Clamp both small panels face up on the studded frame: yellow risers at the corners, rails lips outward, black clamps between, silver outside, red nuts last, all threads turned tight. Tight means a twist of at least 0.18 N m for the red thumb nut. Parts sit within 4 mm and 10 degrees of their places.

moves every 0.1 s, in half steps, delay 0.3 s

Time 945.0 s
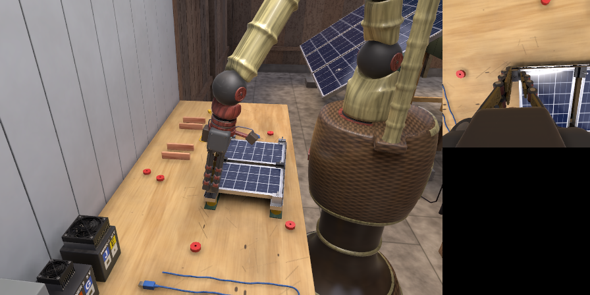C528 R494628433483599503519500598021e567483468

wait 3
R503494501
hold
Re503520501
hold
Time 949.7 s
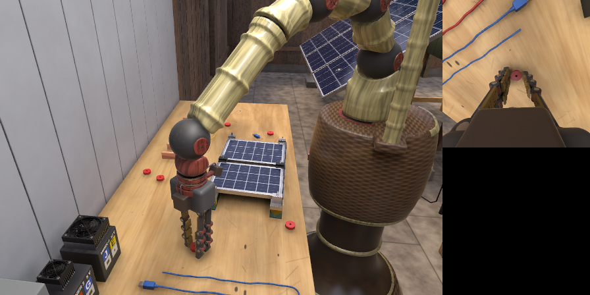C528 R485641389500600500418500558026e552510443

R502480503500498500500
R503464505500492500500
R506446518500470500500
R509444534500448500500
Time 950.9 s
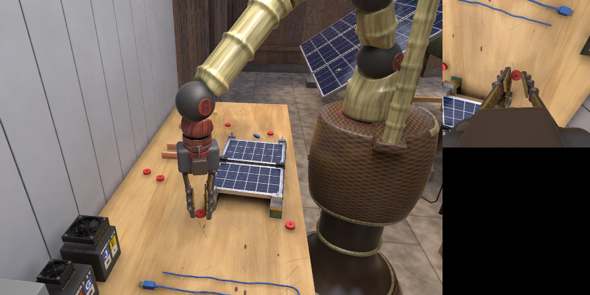C528 R488625405500600499405500469025e558494455

R511480551500420500500
R510480550502420499500
R510486550503420501500
R512490549500422500500
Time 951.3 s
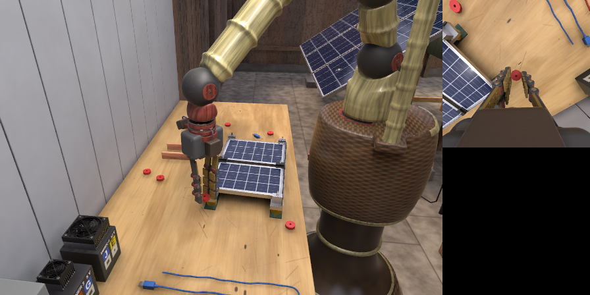C528 R490621416500600499438500421025e560488461

R512496549500422500500
R509498548500424500500
R511500538502438499500
R506500526500458500500
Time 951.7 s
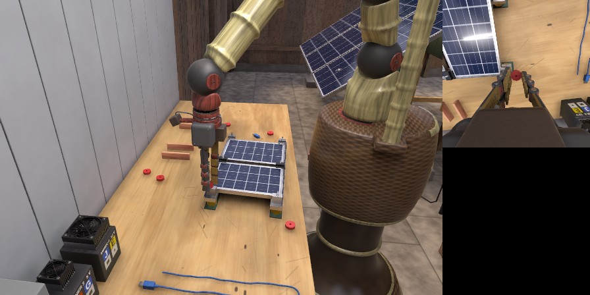C528 R491620425500600500485500401025e562485465

R505498513501478502500
hold
hold
hold
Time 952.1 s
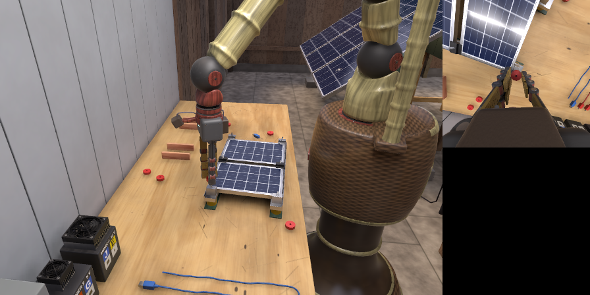C528 R493621432500600500524500403025e563483469

R501504502
R501510502
R501512502
R503508501
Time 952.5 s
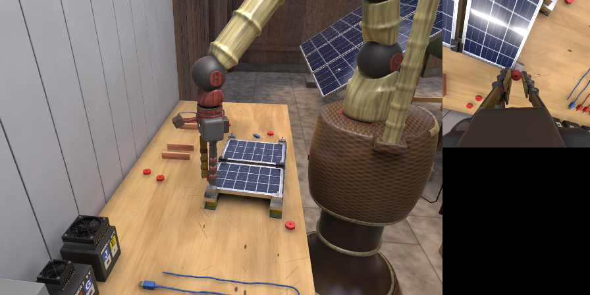C528 R493621432500600500526500403025e563483469

R503508501
R503506501
R503502501
Re495516499
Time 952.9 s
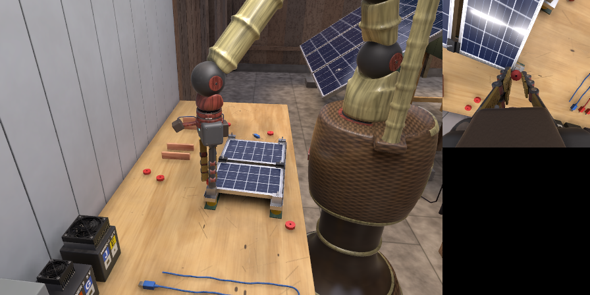C528 R493624432500600500526500403025e562484469

hold
hold
R503500501
R503504501500504500500
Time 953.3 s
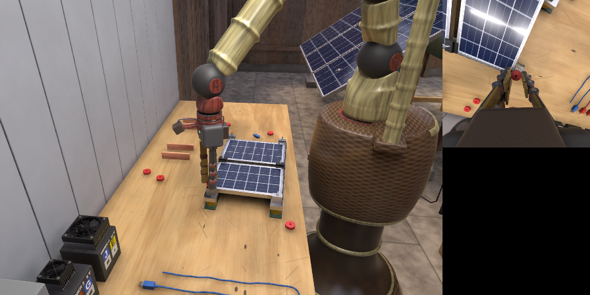C528 R493625432500600500526500403025e562485469

R503504501499530498500
R503500501500560500500
R503500501500588500500
R503500501500610500500
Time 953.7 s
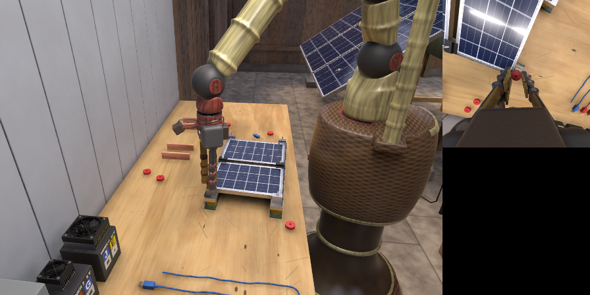C528 R493625432500600500522500402024e562485469

R503500501500620500500
R503500501500620500500
R503500501500620500500
R503500501498620501500
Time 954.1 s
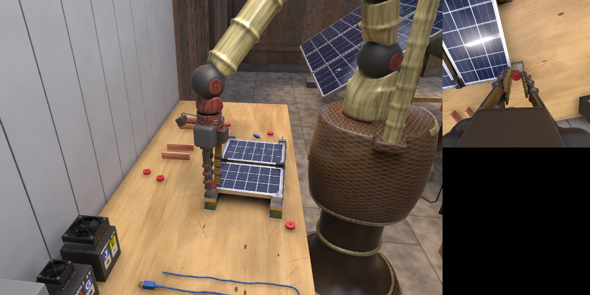C528 R493625432500600500446500416024e562485468

R503500501498622501500
R503502501500622500500
R503502501500620500500
R504502500498620501500
